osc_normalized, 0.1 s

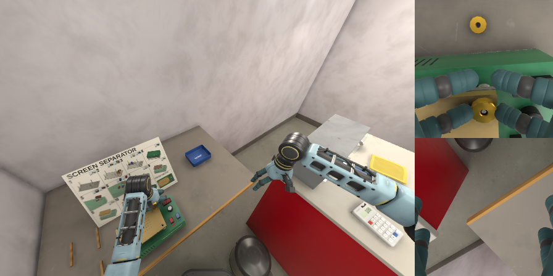R 418 -258 255, 0 0 -100, 0 100 0, 112, tips 19 -66 131, 19 66 131, -19 66 131, -19 -66 131. L 400 254 95, 8 5 -100, 52 -85 0, 9, tips 18 13 107, 19 -12 106, -19 -17 109, -19 18 109. Base. Head 0 43. Camera 136 -1 776, 73 0 -68, 0 -100 0

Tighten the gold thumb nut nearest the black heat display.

[0.000, 0.000, 0.000, 0.000, 0.000, 0.000, -1.00, 0.000, 0.000, 0.000, 0.000, 0.000, 0.000, 0.000, 0.000, 0.000, 0.000, 0.000, 0.000, 0.004, -0.023, 0.000, 0.003, 0.000, -0.283, 0.85, 0.000, 0.000, 0.000, 0.000, 0.000, 0.000, 0.000, 0.000, 0.000, 0.000, 0.000, 0.000, 0.000, 0.000, 0.000, 0.000, 0.000]
